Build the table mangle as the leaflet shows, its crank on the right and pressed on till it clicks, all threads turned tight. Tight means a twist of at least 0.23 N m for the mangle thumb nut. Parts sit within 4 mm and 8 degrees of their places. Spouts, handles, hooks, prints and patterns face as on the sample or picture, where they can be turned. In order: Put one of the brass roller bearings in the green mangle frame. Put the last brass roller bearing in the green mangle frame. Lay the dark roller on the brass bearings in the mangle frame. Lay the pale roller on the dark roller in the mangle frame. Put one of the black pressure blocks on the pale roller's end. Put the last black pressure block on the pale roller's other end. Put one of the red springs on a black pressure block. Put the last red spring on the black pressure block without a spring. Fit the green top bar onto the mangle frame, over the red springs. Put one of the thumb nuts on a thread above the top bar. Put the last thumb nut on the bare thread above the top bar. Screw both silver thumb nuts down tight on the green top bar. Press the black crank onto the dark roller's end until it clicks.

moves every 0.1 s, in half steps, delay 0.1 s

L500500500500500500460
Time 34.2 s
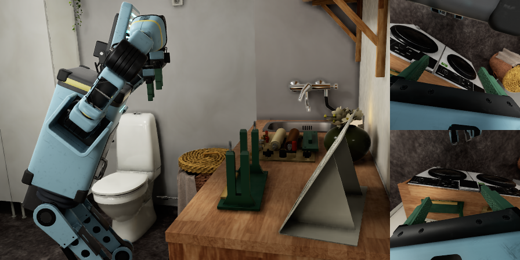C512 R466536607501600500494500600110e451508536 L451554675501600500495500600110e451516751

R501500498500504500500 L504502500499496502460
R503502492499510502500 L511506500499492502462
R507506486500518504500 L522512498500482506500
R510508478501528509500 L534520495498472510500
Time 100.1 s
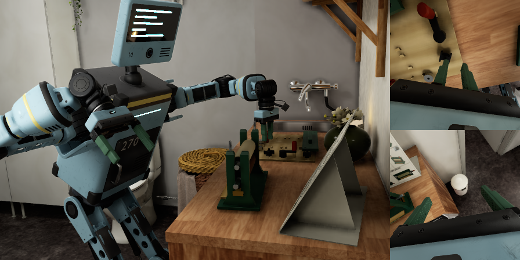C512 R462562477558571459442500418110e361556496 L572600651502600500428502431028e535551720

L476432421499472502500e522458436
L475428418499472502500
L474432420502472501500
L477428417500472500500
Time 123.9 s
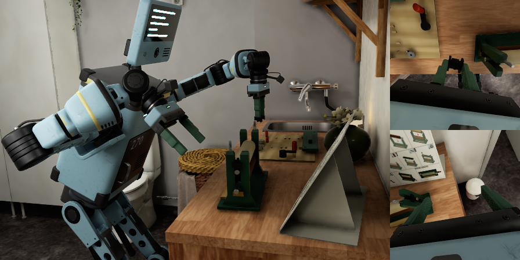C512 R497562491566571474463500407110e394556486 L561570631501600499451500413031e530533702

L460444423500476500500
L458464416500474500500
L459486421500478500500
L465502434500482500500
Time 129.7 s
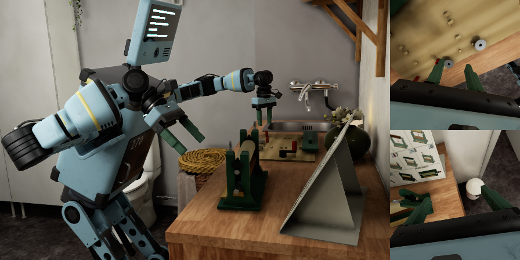C512 R497562491566571474463500407110e394556486 L579597705500600499412500453045e513551744

L523530570501516498500
L516522549500512500500
L509514529500508500500
L504506512
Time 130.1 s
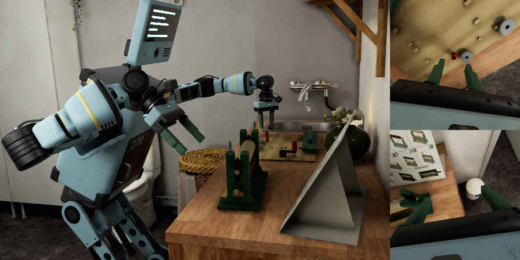C512 R497562491566571474463500407110e394556486 L583603719501600500407500463045e511553746

hold
hold
hold
hold
L501510498500500500486
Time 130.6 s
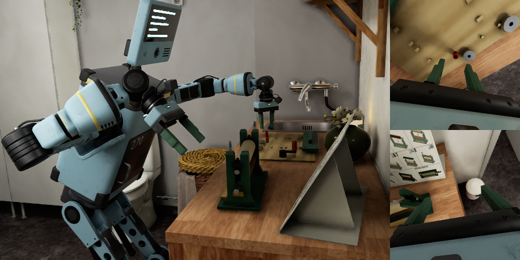C512 R497562491566571474463500407110e394556486 L583603720501600500407501464045e510553746

L500522496
L500532496
L501538496499500502500
L501536498
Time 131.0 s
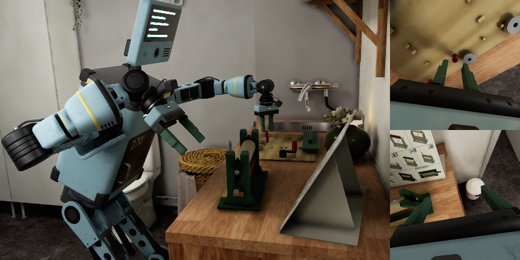C512 R497562491566571474463500407110e394556486 L583608719501600500407501464031e511554746

L500532500
L500526500
L500520500
L500510500
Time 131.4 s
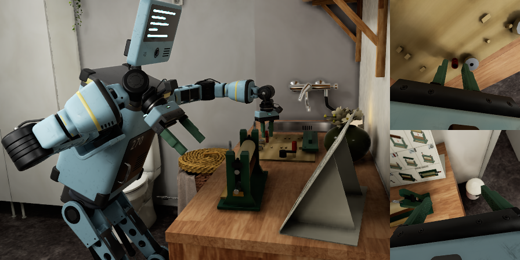C512 R497562491566571474463500407110e394556486 L583615719500600499407500464031e511557746

hold
hold
L500500500500500500482
hold
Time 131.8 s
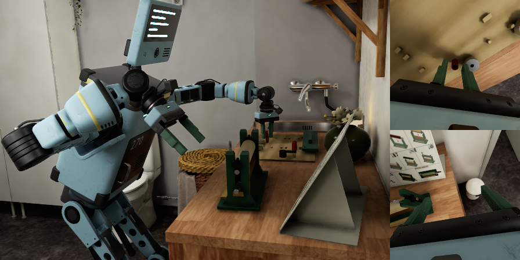C512 R497562491566571474463500407110e394556486 L583616719500600499407500464029e511557746

hold
hold
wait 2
L500482500
L499462497
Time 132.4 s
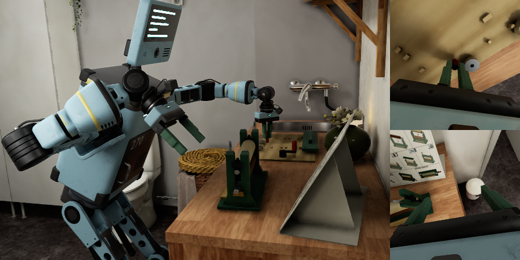C512 R497562491566571474463500407110e394556486 L583615719500600500407500464015e511557746

L496444488500496500500
L493438474500492500500
L482444444500486500500
L473456417500480500500e514478486
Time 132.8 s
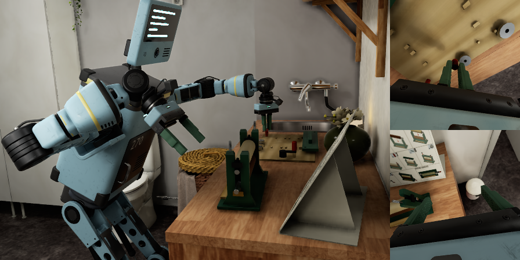C512 R497562491566571474463500407110e394556486 L582604715500600499408500460015e511554746

L468460401500478500500e516476480
L467462398500476500500
L467462398500476500500
L467464398499476502500
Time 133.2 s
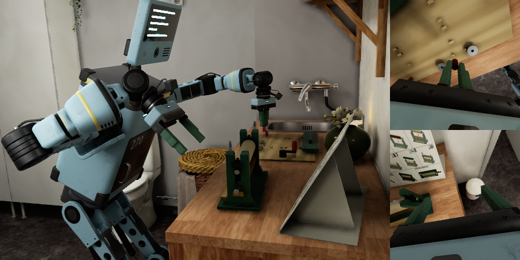C512 R497562491566571474463500407110e394556486 L575595693501600500416501445015e514550742

L468462401499476502500
L467462400500474500500e529472451
L467462400500474500500e528468447
L467462398500476500500e529470440
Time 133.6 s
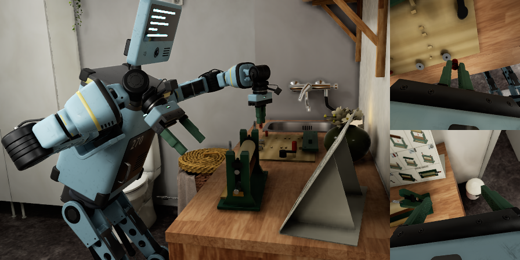C512 R497562491566571473463500407110e394556486 L568586671501600500428501430015e520545733

L469464399500476500500e528474436
L469462399498476499500e525472432
L467460398497474501500e521464425
L468464401499474502500
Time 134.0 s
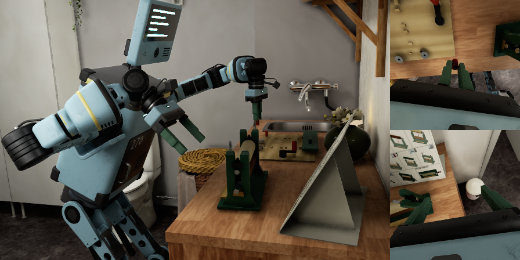C512 R497562491566571473463500407110e394556486 L561578649501600500442501418015e527538719

L469464399500476500500
L469462399500476500500
L467462398500476500500
L468464403500476500500
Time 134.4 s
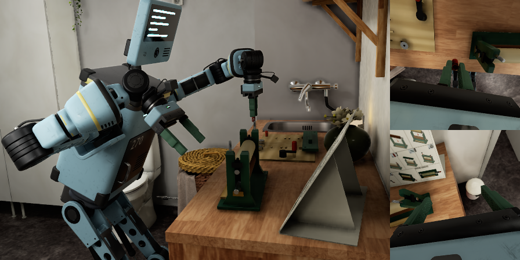C512 R497562491566571473463500407110e394556486 L555570626501600500459501409015e530531700

L471466410500478500500
L476470421500482500500
L482480444498486499500
L489488466498492499500
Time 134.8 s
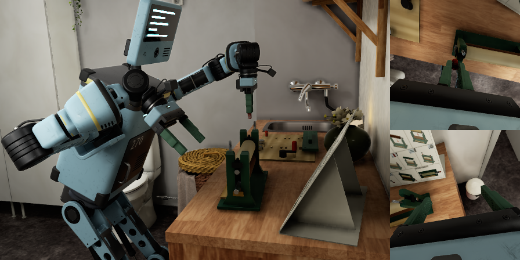C512 R497562491566571473463500407110e394556486 L549563608501600501473501404015e528526681

L497494486
L499498497
hold
L500500500
L500502500
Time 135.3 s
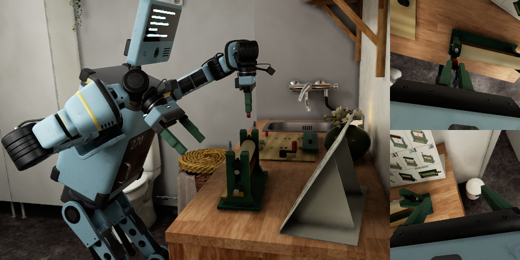C512 R497562491566571474463500407110e394556486 L548561605501600500475500403015e528525677

L500512500
L499522502e502502505
L499530502
L499534502
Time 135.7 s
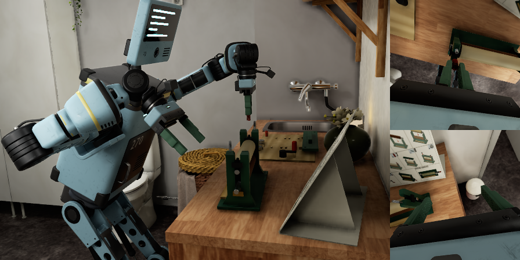C512 R497562491566571474463500407110e394556486 L548565605501600500475500403015e528525678

L499538502
L502536501
L500534500
L500532500
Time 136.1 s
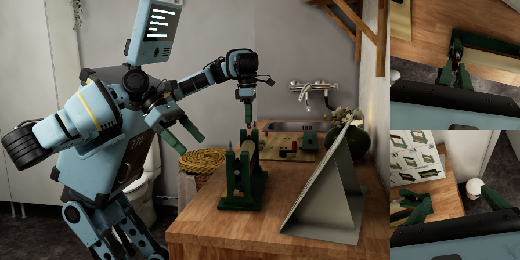C512 R497562491566571474463500407110e394556486 L548573605501600500475500403015e529529679

L500528500
L500522500
L500518500
L500514500
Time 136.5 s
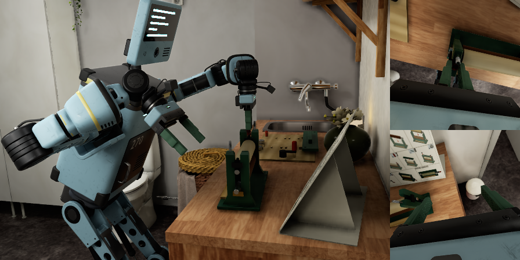C512 R497562491566571474463500407110e394556486 L548578605501600500475500403015e531531680

L500508500
hold
hold
L500502500500500500517
L500500500
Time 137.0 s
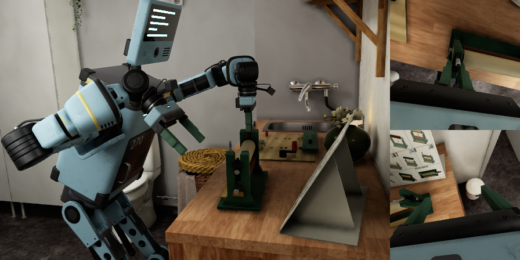C512 R497562491566571474463500407110e394556486 L548580605501600500475500403015e531532680

L500484500
L500466500
L500446504500498500500
L505436517500494500514
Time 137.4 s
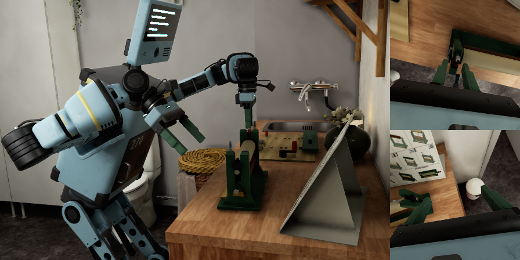C512 R497562491566571474463500407110e394556486 L548575605501600500475500403032e530531680

L513450545500488500500
L521474576500480500500
L528490596500472500500
L529494605500470500500e493498589
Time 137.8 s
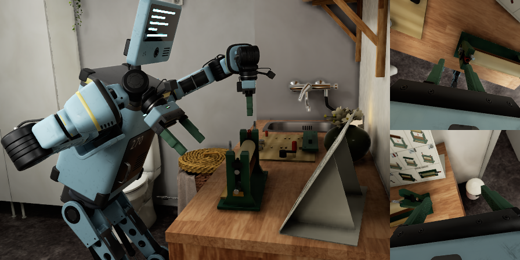C512 R497562491566571474463500407110e394556486 L551566617501600500487500401046e529527687

L529500605502470501500e486500589
L529506605502470501500
L529512605500468500500
L529518605500470500500
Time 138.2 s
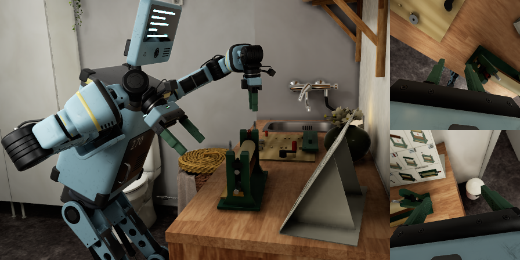C512 R497562491566571474463500407110e394556486 L557566640501600500510500401046e527528707

L530528603500470500500
L527532600500470500500
L527534600502470501500
L527534600502470501500e471520560
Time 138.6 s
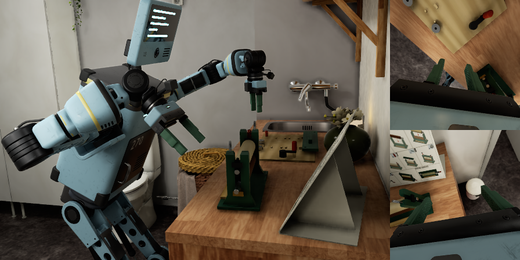C512 R497562491566571474463500407110e394556486 L563572663501600500533499406046e522533724

L529536600500470500500
L529534600501470498500
L529536600500470500500
L529534600500468500500
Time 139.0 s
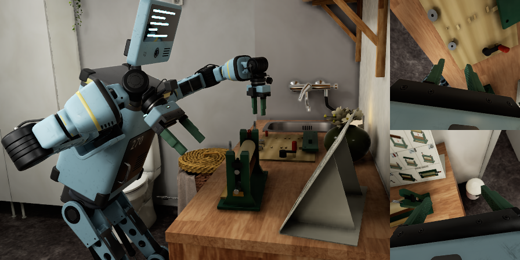C512 R497562491566571474463500407110e394556486 L569580685501600500554500416046e516539737

L528536598500470500500
L527536600501470498500
L529536600501470498500
L529534600500470500500e482510519
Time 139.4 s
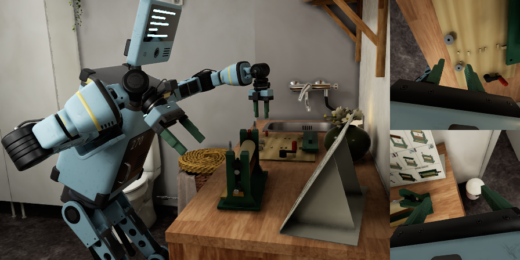C512 R497562491566571474463500407110e394556486 L575588707501600500572499431046e510545745

L530534598500470500500
L530534598501470498500
L529536600502470501500
L528534598500470500500
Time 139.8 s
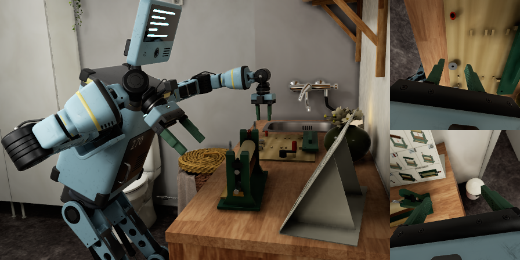C512 R497562491566571474463500407110e394556486 L581596729501600500586499449046e507548749

L525532588501472498500
L521526576503476499500
L517518553503484499500
L511512534500492500500
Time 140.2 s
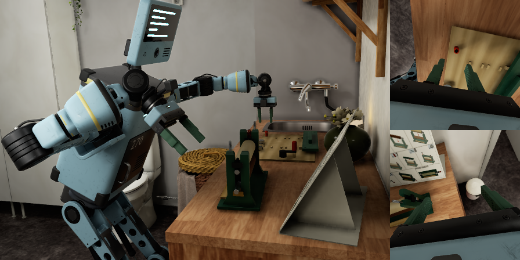C512 R497562491566571474463500407110e394556486 L586602747501600500594499467046e509551748

L505506515500496500500
L501500503
hold
hold
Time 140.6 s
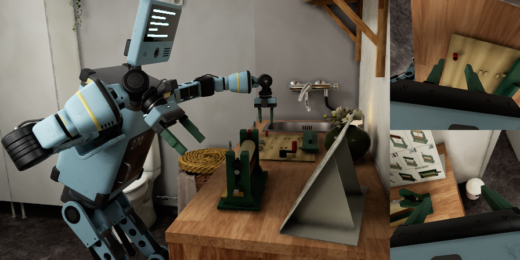C512 R497562491566571474463500407110e394556486 L587603750501600500595499469046e510552746

L501510498500500500486
L501522498
L501532498
L501536498
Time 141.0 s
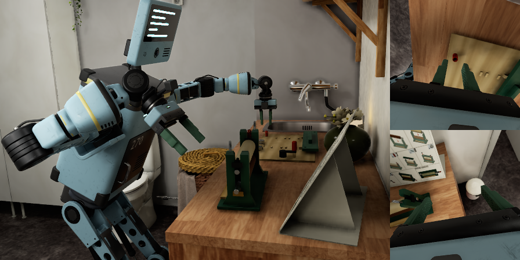C512 R497562491566571474463500407110e394556486 L587606750501600500595499469032e510552747

L503536499
L500532500
L500524500
L500518500
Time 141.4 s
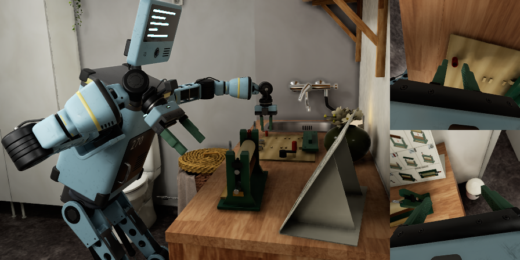C512 R497562491566571474463500407110e394556486 L588614750501600501595500469032e510555746

L500510500
hold
hold
L500500500499500502481
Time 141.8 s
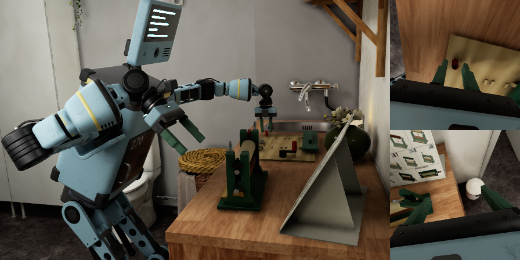C512 R497562491566571474463500407110e394556486 L588616750501600501595499469032e510556747

hold
hold
hold
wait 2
L500482500
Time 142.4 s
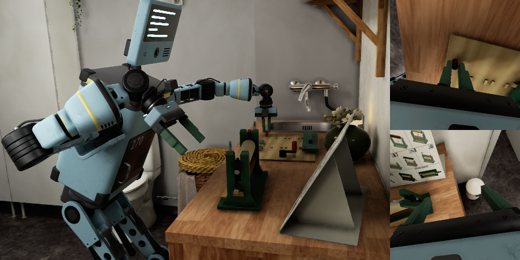C512 R497562491566571474463500407110e394556486 L588616750500600500595500469015e511556746

L500464500
L499446491e493474502
L496436477500504500500
L487440448500510500500
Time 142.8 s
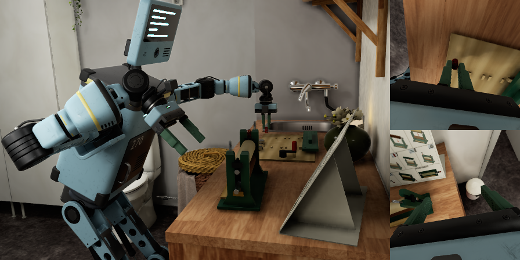C512 R497562491566571474463500407110e394556486 L587609749500600500595500469014e510553746

L482450423500516500500
L478454409502518501500
L478456404500518500500
L477456402500520500500
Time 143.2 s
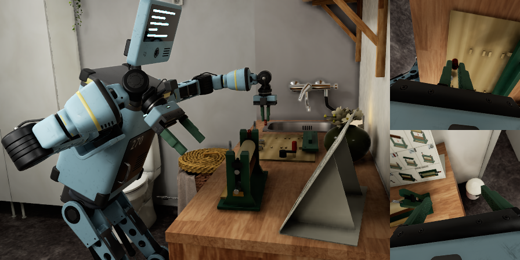C512 R497562491566571474463500407110e394556486 L584597734500600501591500460014e508549748

L477456402499520502500
L477456402499518502500e514474480
L476456404499518502500
L476454404500520500500
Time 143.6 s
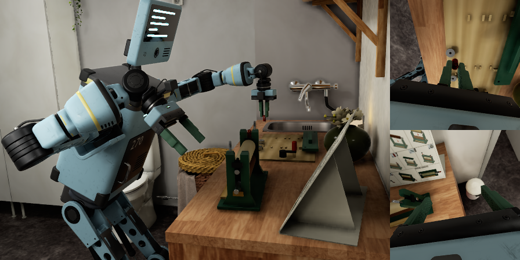C512 R497562491566571474463500407110e394556486 L579587713500600501585500447014e510545745

L478456404498520499500
L479458402497518501500
L479456402499518502500
L477458402500520500500e524464451
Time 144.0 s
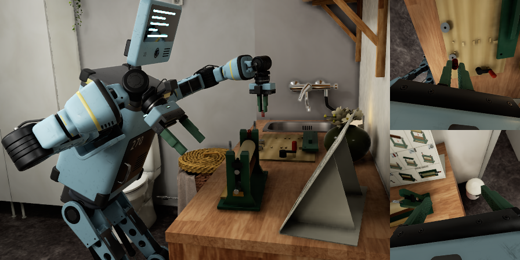C512 R497562491566571473463500407110e394556486 L574577692501600501576500435014e515540738

L475462401500520500500
L476468399500518500500
L478474398500518500500
L476480397499518502500
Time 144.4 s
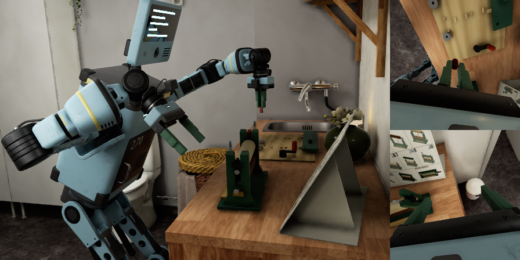C512 R497562491566571473463500407110e394556486 L569569670501600501566500425014e521533726

L476484397499520502500
L475486395498520499500
L475486395498518499500e516480423
L476486393500518500500e509476418
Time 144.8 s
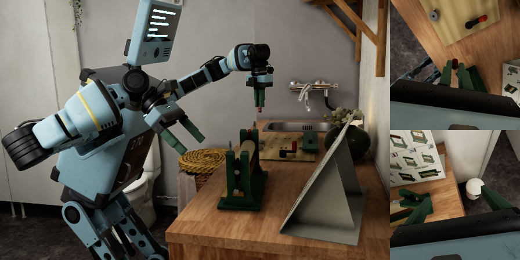C512 R497562491566571473463500407110e394556486 L564565647501600501554500416014e526529711

L475486395500520500500
L476488393500520500500
L476488393498518499500
L477488395498518499500
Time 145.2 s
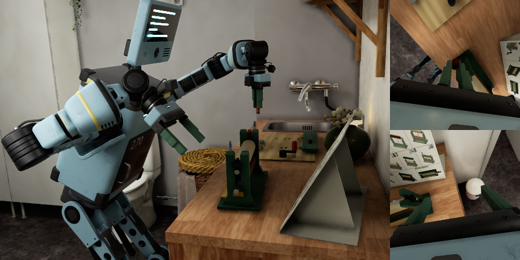C512 R497562491566571473463500407110e394556486 L558562623501600501541501409014e528524691

L476488397500518500500
L477488406500518500500
L481490418498516499500
L487492442498510499500
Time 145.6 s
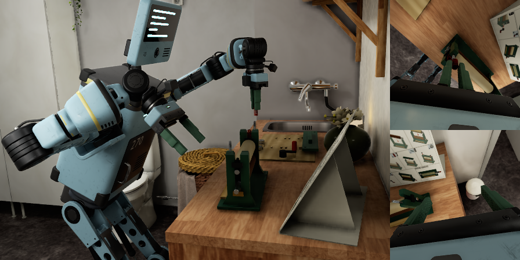C512 R497562491566571473463500407110e394556486 L553559601500600501528501404014e526523670

L491496467500506500500
L497498486
hold
hold
